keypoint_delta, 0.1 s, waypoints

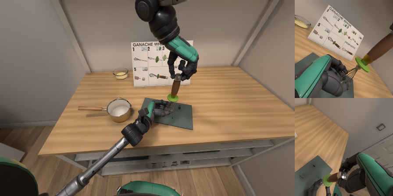R 109 222 325, -3 100 -3, 100 3 -7, 16, tips 15 30 124, 24 60 125, 6 62 126, -10 42 56, -22 42 51. L 99 403 324, 93 25 25, 26 -1 -97, 21, tips 15 -27 124, 22 -61 125, 3 -64 126, -13 -56 122, -28 -59 109. Base. Head 9 41. Camera 521, -1 72 69, 100 1 0

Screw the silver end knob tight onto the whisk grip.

R500499501519501510481499489t502519493i498490496m500491495r500500500l501498502 L499500499497500516504500487t501474491i499511497m501518490r500498501l500499500 B500499500 E497500
